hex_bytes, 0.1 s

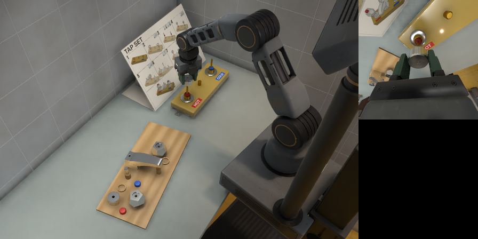R 32 940 1036, -1 100 0, 90 1 43, 43. Base. Camera 1938, 0 76 65, 100 0 0

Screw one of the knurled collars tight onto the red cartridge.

7FD7F8828800800800A5E800800800
